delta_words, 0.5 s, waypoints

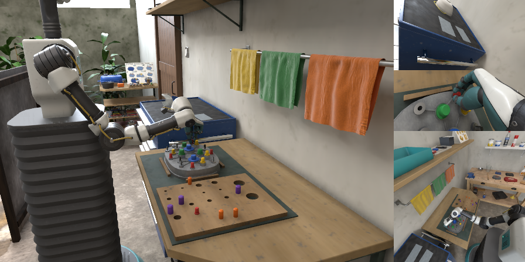R -33 468 1307, 2 100 6, 40 -6 91, 4, tips 15 36 125, 24 54 125, 6 57 125, -10 42 57, -22 41 52. Base. Camera 535, -1 31 95, 100 2 0

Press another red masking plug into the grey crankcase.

R right 1 up 4 tipaway 0 close 4t500502500i500498500m500498500r500499504l500499503 B500500500
